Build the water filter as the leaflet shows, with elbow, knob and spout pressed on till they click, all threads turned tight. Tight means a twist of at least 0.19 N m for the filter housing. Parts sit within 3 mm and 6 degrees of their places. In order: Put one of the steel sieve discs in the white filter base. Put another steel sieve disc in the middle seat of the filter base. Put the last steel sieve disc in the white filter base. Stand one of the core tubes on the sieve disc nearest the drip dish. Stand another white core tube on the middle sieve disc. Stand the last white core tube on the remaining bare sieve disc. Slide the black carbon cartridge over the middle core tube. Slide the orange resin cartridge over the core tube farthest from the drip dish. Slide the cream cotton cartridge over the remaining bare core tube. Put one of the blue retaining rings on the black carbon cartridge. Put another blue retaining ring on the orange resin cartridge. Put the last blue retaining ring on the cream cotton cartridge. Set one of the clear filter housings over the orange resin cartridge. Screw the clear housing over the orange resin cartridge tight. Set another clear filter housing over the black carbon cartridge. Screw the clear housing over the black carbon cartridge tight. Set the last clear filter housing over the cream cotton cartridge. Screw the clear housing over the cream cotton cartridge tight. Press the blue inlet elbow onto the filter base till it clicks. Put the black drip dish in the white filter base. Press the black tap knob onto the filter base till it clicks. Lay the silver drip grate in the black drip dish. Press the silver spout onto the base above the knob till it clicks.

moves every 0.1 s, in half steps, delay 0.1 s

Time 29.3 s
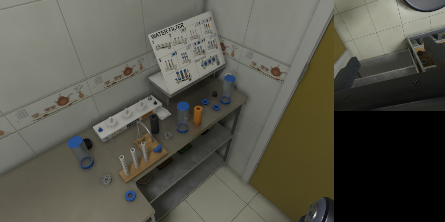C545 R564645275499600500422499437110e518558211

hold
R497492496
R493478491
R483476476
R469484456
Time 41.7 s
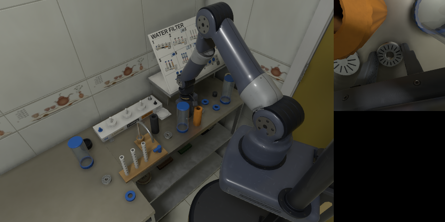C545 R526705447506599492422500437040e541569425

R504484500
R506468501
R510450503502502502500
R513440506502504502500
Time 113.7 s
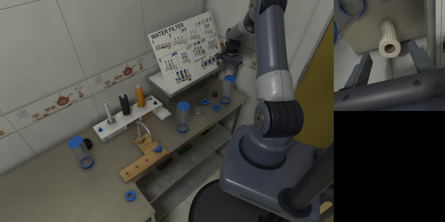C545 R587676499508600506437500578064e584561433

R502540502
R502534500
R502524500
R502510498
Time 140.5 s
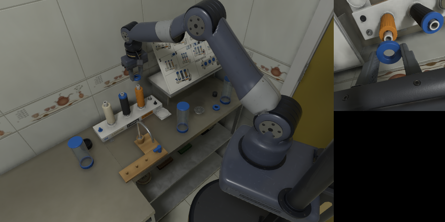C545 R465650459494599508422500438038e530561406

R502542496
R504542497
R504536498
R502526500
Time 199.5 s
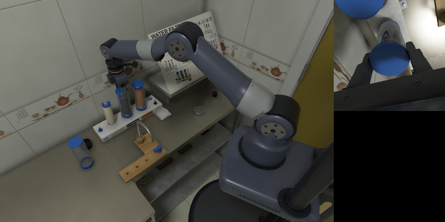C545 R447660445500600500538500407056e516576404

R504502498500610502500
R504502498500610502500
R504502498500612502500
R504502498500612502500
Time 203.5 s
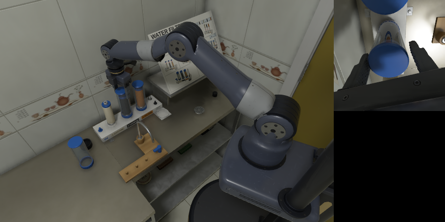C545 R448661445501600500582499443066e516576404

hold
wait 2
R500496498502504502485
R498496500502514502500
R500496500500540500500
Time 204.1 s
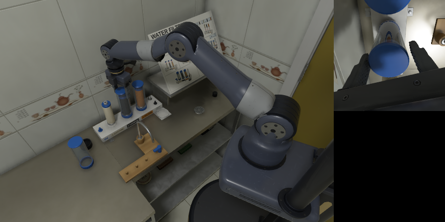C545 R447661444500600501581501441062e516575403

R502500500498568500500
R502500500500592502500
R502500500500604502500
R502500498500608500500
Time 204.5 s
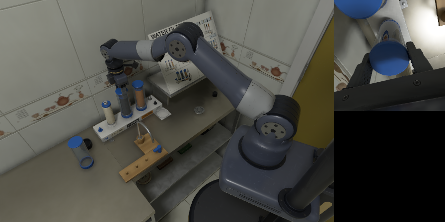C545 R447661445500600500536500407057e516576403

R502500498500608502500
R502500498500610502500
R502500498500610502500
R502500498500610502500
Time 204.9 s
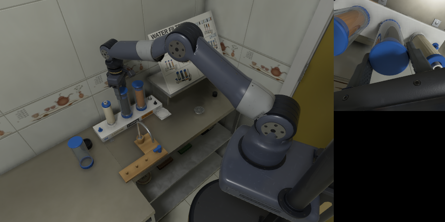C545 R447661445500600501466501406057e516576403

R502500498500610502500
R502500498498610502500
R502500496498610502500
R502500496500610504500
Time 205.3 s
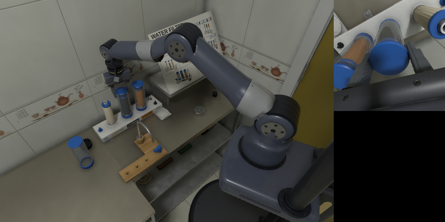C545 R447661445501600500404501471057e516576404

R500500496500610504500
R500500496500608504500
R500500496500610504500
R500500498500610504500
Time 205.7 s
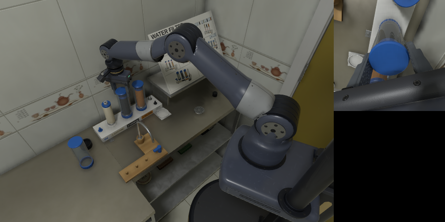C545 R447661445502600500414501551057e516577404

R500500498500608504500
R500500498502598504500
R500500498502582502510
R500498498502548502509
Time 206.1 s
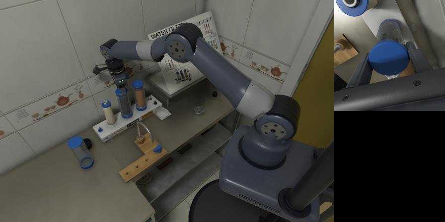C545 R447661445501600499473501596057e516576404

R500498498502510502500
R500498500502466502500
R502498500502432500500
R502498500500408500500
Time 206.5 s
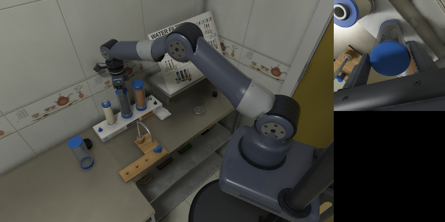C545 R447661444500600500469500595066e516576404

R502498500500396500500
R502498500500392500500
R502498500500392500500
R502498500500392500500
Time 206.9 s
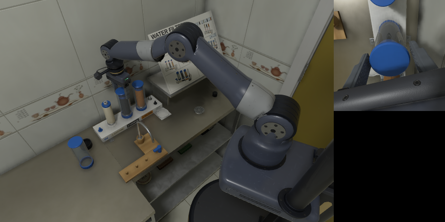C545 R447661444500600500411500546066e516576404

R502498500502390500500
R502498500502390500500
R502498498500392498500
R502500500500392498500
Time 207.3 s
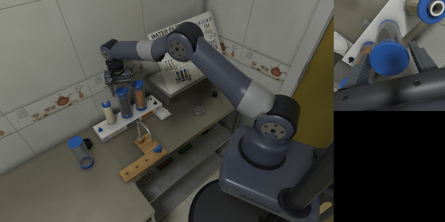C545 R447661444500600500406500465066e516576404

R502500500500392500500
R502498500500390500500
R502496500500392500500
R502498500502388500500
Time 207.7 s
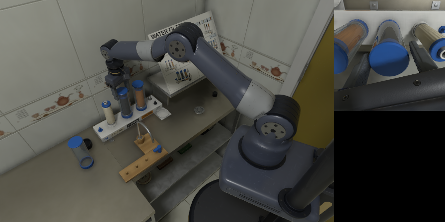C545 R447661444500600500452500412066e516576404

R502500500502390500500
R502498498500390498500
R502498498500392498500
R502498500500402500500
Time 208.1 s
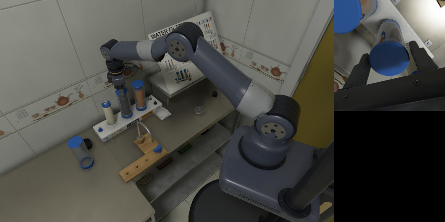C545 R447661444500600500543500410066e516576404

R502498500500420500500
R502498500500454500500
R502498498500484500500
hold
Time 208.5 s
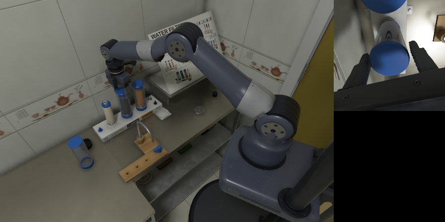C545 R447661444500600500580500439066e516576404

R502498500
R502500500502502500486
R502500500502506500500
R502498500500514502500
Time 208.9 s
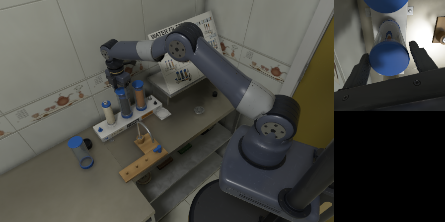C545 R447661444500600501580500440058e516576403

R502498500500538502500
R502498500500566500500
R502498500500588500494
R502498498500602502500
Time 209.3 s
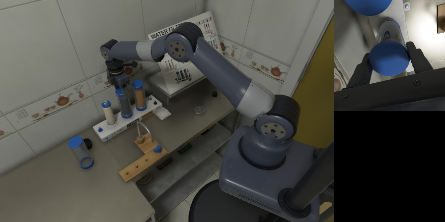C545 R447661445500600500560500420058e516576404

R502498498500608502500
R502498498500610502500
R502498498500608502500
R502498498500610502500
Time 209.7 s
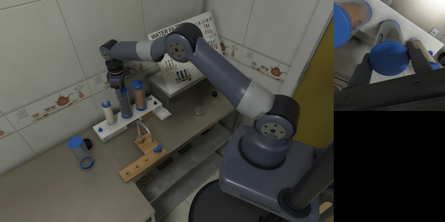C545 R447661445501600500484500401058e516576404

R502498498500608502500
R502498498500610502500
R502498498500610502500
R502498498500610502500
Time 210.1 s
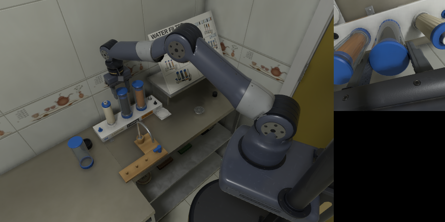C545 R447661445501600500417501444058e516577404

R502498496500610502500
R500498496500610502500
R500498496502608502500
R500498498502610502500
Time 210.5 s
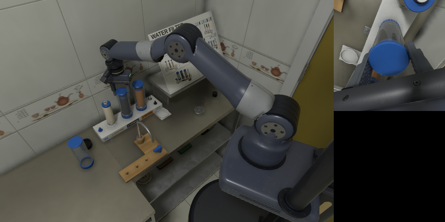C545 R447661445501600499406502534058e516577404

R500498498502610502500
R500498498502608504500
R500498498502594502500
R500498498502578502510
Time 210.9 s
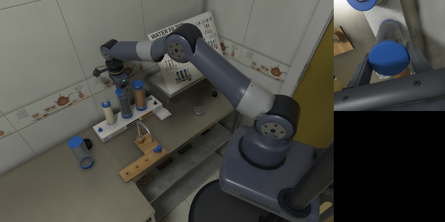C545 R447662445501600499452502588058e516577404

R500498498502546502509
R500498498502510502500
R502498500502470500500
R502498500502436500500
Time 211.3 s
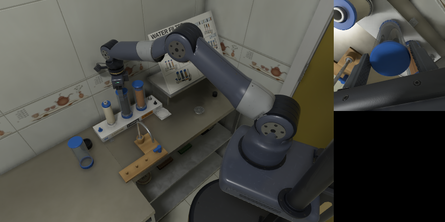C545 R447662444500600499486501599067e516576404

R502498500500412500500
R502498500500398500500
R502498500500392500500
R502498500500392500500
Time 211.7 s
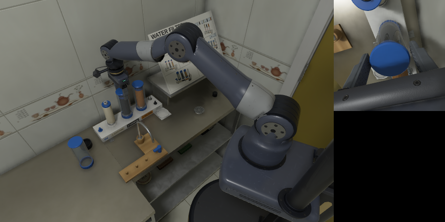C545 R447662444500600500424500565067e516576404

R502498500500392500500
R502498500500390500500
R502498500502390500500
R502498498502390500500
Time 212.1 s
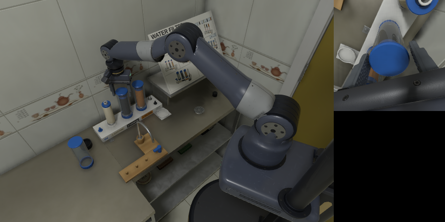C545 R447661445500600500401500488067e516576404

R502498498500392498500
R502500500500392498500
R502500500500390500500
R502498500500388500500
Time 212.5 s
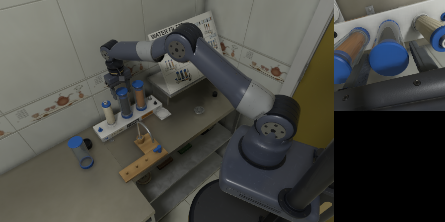C545 R447662444500600500442500419067e516576404

R502498500502392500500
R502498500502390500500
R502498498500390498500
R502498498500394498500
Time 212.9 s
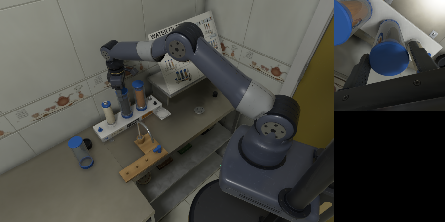C545 R447661444500600500521500402067e516576404

R502498500500404500500
R502498500500424500500
R502498500500458500500
R502498500500484500500
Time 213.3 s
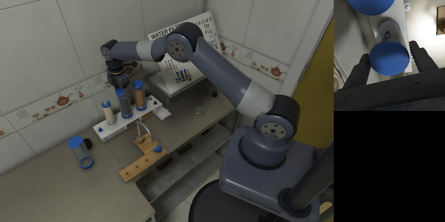C545 R447661444500600500573500431067e516576404

R502498500
hold
R502498498500502500485
R502498500500506500500
